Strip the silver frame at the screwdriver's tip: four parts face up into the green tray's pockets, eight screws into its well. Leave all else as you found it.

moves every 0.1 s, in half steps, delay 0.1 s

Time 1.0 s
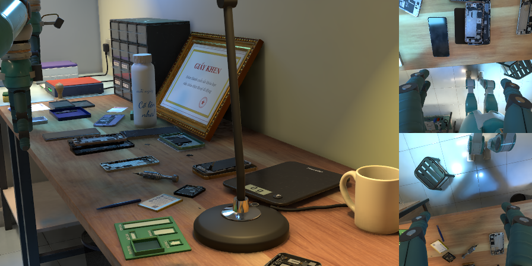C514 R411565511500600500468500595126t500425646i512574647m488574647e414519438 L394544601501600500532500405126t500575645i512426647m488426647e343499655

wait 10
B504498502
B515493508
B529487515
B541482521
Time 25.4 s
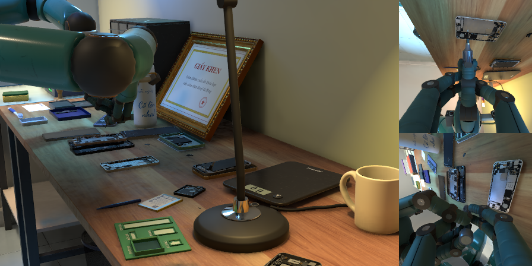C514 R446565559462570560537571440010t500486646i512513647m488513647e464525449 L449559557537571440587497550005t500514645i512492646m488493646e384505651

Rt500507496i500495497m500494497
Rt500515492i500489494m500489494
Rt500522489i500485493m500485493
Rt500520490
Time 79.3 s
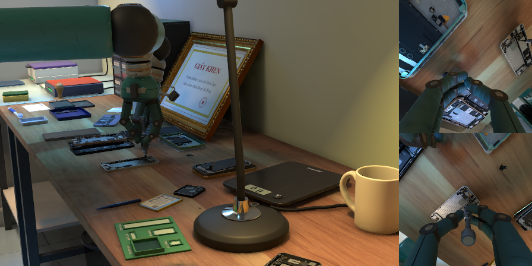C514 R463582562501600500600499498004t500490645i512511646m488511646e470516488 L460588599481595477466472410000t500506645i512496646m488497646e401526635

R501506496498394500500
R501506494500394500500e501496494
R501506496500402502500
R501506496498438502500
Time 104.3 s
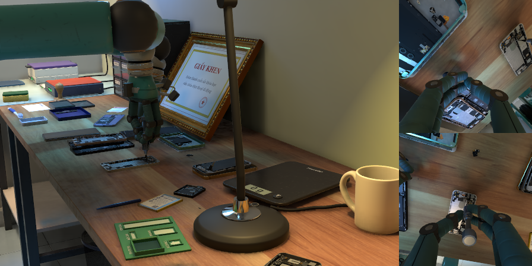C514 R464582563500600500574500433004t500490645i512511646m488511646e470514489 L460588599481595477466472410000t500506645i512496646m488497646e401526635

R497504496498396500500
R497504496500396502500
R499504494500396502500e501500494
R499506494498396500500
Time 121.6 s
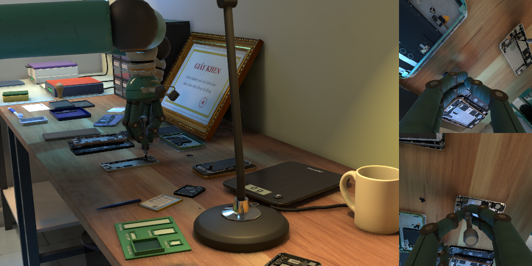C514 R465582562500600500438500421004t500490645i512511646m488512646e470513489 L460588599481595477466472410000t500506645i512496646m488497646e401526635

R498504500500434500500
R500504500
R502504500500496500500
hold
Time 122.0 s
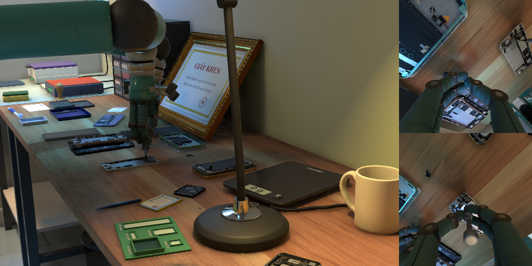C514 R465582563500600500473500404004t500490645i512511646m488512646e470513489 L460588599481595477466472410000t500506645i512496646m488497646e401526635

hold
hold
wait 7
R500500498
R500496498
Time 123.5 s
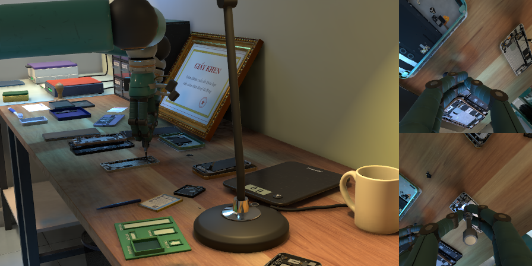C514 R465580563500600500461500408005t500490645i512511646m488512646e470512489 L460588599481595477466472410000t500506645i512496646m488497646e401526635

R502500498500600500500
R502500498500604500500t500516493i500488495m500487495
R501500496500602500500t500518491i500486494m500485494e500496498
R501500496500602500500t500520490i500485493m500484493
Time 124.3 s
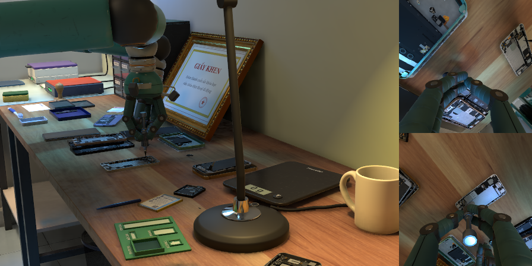C514 R465580561500600500403500524004t500490645i512511646m488512646e470510488 L460589599481595477466472410000t500506645i512496646m488497646e401526635

R498498498500604500500
R498500498500604500500e500496498
R498500498500604500500
R498500498500604500500
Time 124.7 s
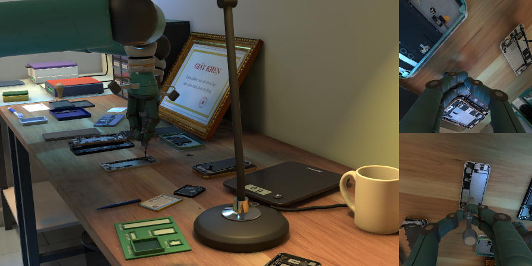C514 R465579561500600500455500589004t500490645i512511646m488512646e470510488 L460588599481595477466472410000t500506645i512496646m488497646e401526635

R496500501500604500500e500496500
R496500501502596500500
R498500500502560500500
R500500500500524500500
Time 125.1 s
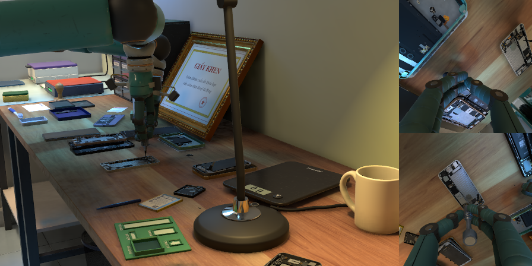C514 R464580561500600500516500599004t500490645i512511646m488512646e470509487 L460588599481595477467472410000t500506645i512496646m488497646e401526635

Rt500517491i500487494m500485493
Rt500513494i500490496m500488495
hold
hold
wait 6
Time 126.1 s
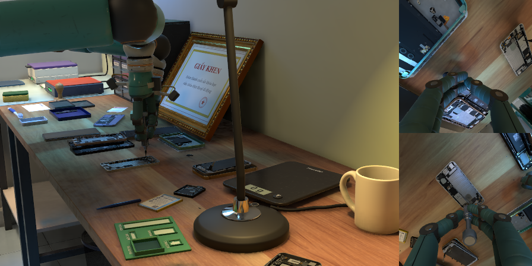C514 R464579561500600500518500598005t500490645i512511646m488512646e470509488 L460588599481595477467472410000t500506645i512496646m488497646e401526635

hold
R498500500500542500500
R498500502500586500500e499494504
R498500502500604500500t500515493i500489495
R498500502500606500500t500517492i500487495m500486494
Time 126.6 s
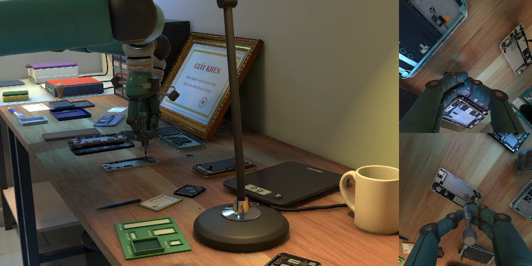C514 R464579561500600500555500583005t500490645i512511646m488512646e470509488 L460588599481595477466472410000t500506645i512496646m488497646e401526635

R498502502500606500500t500519491i500486494m500484493
R499498504502604500500t500520490i500485493e499490506
R499498504502604500500
R500500502500606500500t500519490
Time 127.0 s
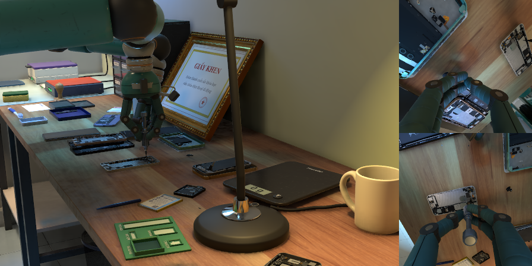C514 R464579562500600500599500511004t500490645i512511646m488512646e470508489 L460589599481595477467472410000t500506645i512496646m488497646e401526635

R503500504500606500500
R503500504500606500500
R502500502500606500500e499492504
R502500502500598500500
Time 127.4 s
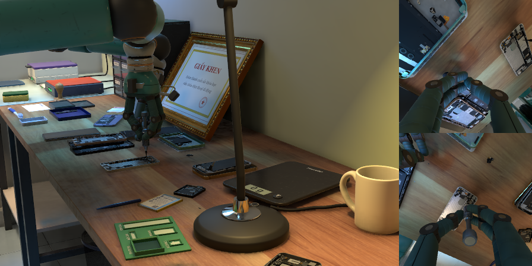C514 R464580563500600500584500446004t500490645i512511646m488512646e470508489 L460588599481595477467472410000t500506645i512496646m488497646e401526635

R502504502500562498500
R498510500
R498512500500504500500t500517491i500487494m500485493
R500510500t500513494i500490496m500488495
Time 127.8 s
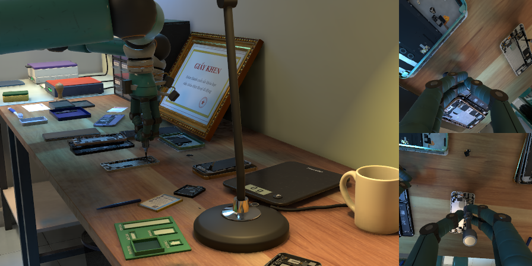C514 R464581563500600499558499419004t500490645i512511646m488512646e469508490 L460588599481595477467472410000t500506645i512496646m488497646e401526635

R502506500
R500504500
R500504500
hold
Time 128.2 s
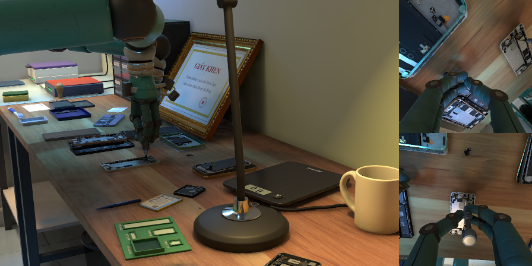C514 R464582563500600500558500419005t500490645i512511646m488512646e469508490 L460588599481595477466472410000t500506645i512496646m488497646e401526635

Rt500516492i500488495m500487494
Rt500518491i500487494m500485493
Rt500520490i500485493m500484493
hold
R500504498
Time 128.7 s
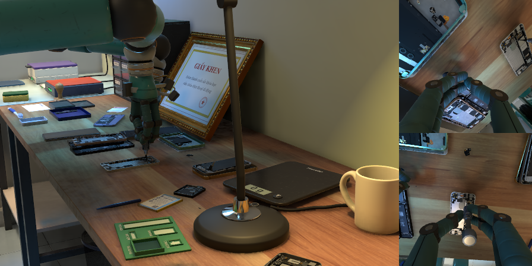C514 R464582563500600500558500419004t500490645i512511646m488511646e469508490 L460588599481595477466472410000t500506645i512496646m488497646e401526635

hold
hold
hold
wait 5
R500504498500468500500
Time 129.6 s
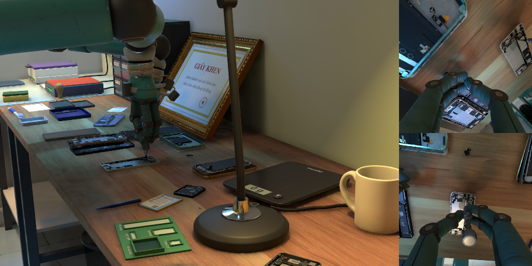C514 R464582563500600500558500419004t500490645i512511646m488511646e469508490 L460588599481595477466472410000t500506645i512496646m488497646e401526635

R498504498500436500500
R498504498500412500500e500500500
R497504496500398500500
R497504494498390500500
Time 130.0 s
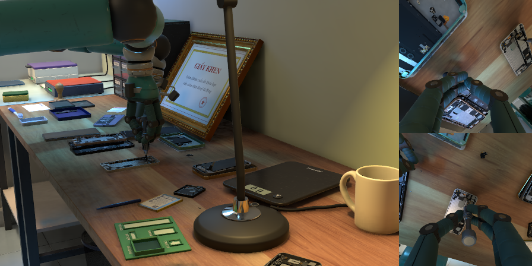C514 R464582563500600500585500447004t500490645i512511646m488511646e470509490 L460588599481595477466472410000t500506645i512496646m488497646e401526635

R497504494498388500500
R497504496498390500500e501504496
R499504496498390500500
R499504496498390500500e500498498
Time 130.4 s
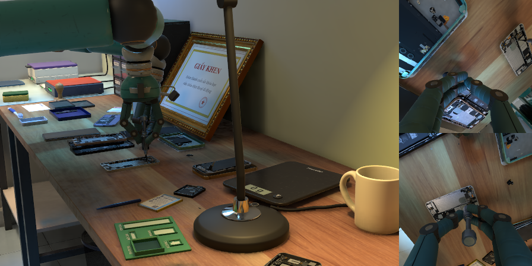C514 R463582562501600500594500533004t500490645i512511646m488511646e470510489 L460589599481595477467472410000t500506645i512496646m488497646e401526635

R501504494500390502500
R501504496500388502500
R503504495498390500500
R504504497498392500500e500500502
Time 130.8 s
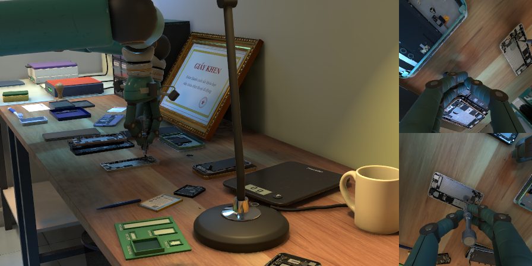C514 R464582561500600500541500591004t500490645i512511646m488511646e470510488 L460588599481595477466472410000t500506645i512496646m488497646e401526635

R504504497500398500500
R504502499500436500500
R502502500500476500500
hold
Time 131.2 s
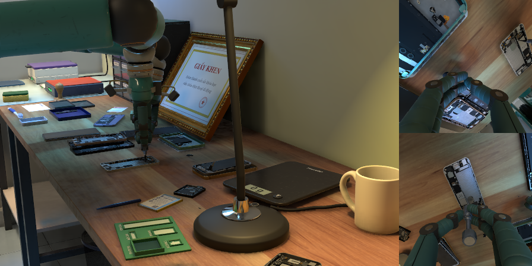C514 R464582561500600500485500599004t500490645i512511646m488511646e470510487 L460588599481595477467472410000t500506645i512496646m488497646e401526635

hold
hold
hold
hold
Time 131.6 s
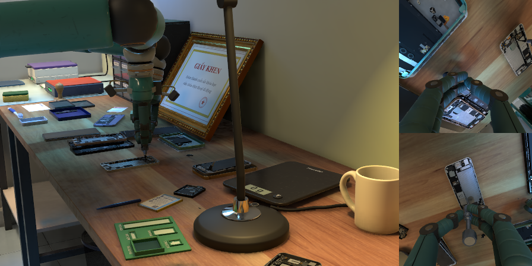C514 R464582561500600500483500599004t500490645i512511646m488511646e470510487 L460588599481595477467472410000t500506645i512496646m488497646e401526635

hold
hold
hold
hold
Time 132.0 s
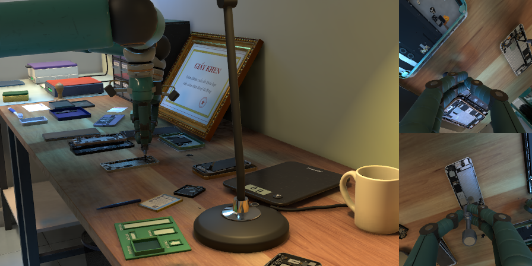C514 R464582561500600500483500599004t500490645i512511646m488511646e470510487 L460588599481595477466472410000t500506645i512496646m488497646e401526635

hold
hold
R500498500
R500494500
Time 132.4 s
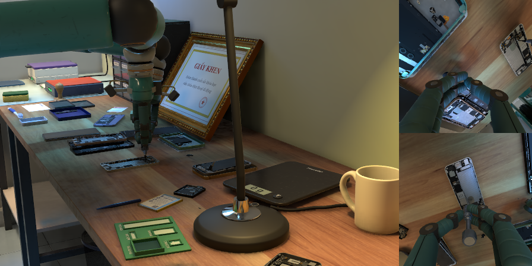C514 R464582561500600500483500599004t500490645i512511646m488511646e470510487 L460588599481595477466472410000t500506645i512496646m488497646e401526635

R500492500500500500500t500517491i500488495m500486494
Rt500514493i500491496m500489495
hold
R502500502
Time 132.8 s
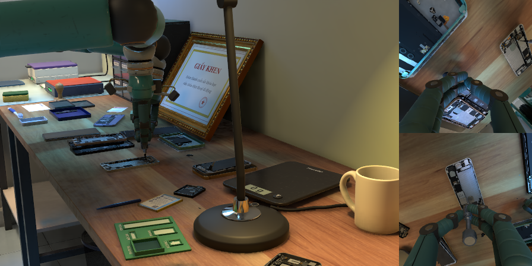C514 R464581561500600500483500599005t500490645i512511646m488512646e470510487 L460588599481595477466472410000t500506645i512496646m488497646e401526635

R502502502i500490496m500488495
R500504500
R500504500
R500504500
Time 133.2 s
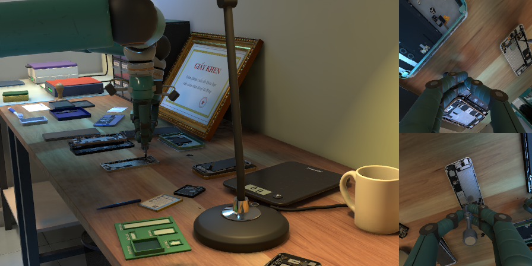C514 R464582561500600500483500599005t500490645i512511646m488512646e470510488 L460588599481595477466472410000t500506645i512496646m488497646e401526635

R500504500
R500504500
Rt500516492i500488495m500486494
Rt500518491i500487494m500485493
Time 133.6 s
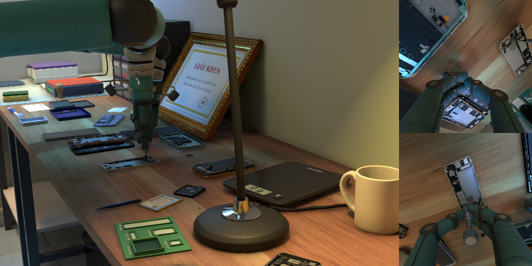C514 R464582561500600500483500599005t500490645i512511646m488512646e470510488 L460588599481595477466472410000t500506645i512496646m488497646e401526635

Rt500519490i500485494m500483493
hold
hold
hold
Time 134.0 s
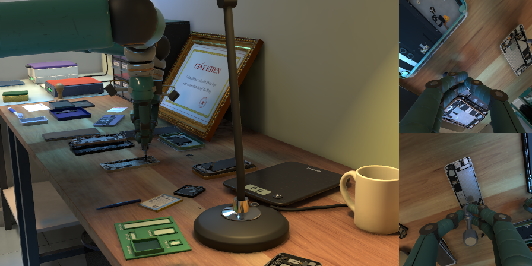C514 R464582561500600500483500599004t500490645i512511646m488512646e470510488 L460588599481595477467472410000t500506645i512496646m488497646e401526635

hold
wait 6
R500502498
R500500500
R500500500
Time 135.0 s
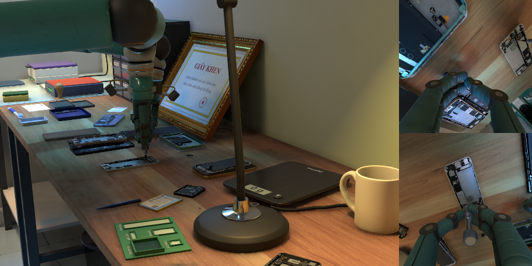C514 R464582561500600500483500599004t500490645i512511646m488512646e470510488 L460588599481595477466472410000t500506645i512496646m488497646e401526635

Rt500517492i500487495m500485494
Rt500513494i500490496m500488495
R500504500
hold
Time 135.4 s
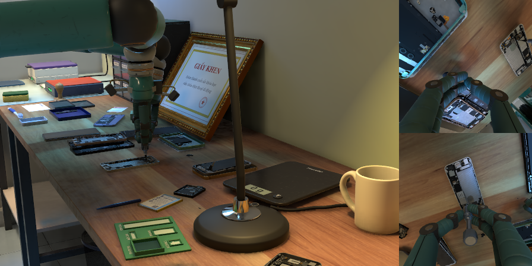C514 R464582561500600500483500599005t500490645i512511646m488512646e470510488 L460588599481595477466472410000t500506645i512496646m488497646e401526635

R498506500t500515493i500489496m500487495
Rt500517492i500488495m500486494
Rt500519490i500486494m500484493
Ri500485494
